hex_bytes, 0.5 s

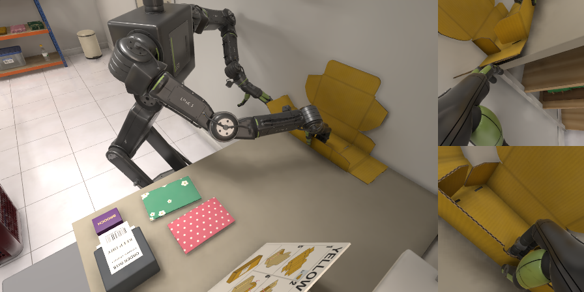R 382 627 719, 8 99 6, 73 -10 68, 0, tips 14 36 124, 19 50 125, 4 49 123, -12 46 121, -28 49 109. L 184 658 1001, 13 99 -7, -90 15 41, 96, tips 15 36 106, 28 -133 104, 4 -130 108, -13 -131 104, -30 -124 85. Base. Camera 1460, 0 67 74, 100 0 0

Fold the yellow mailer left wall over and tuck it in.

800800800800800800FFF8008008008008008008008008008008008008008008008007628DDCA07DB7D90008008008007B2817816800800800800800800800800800800800800
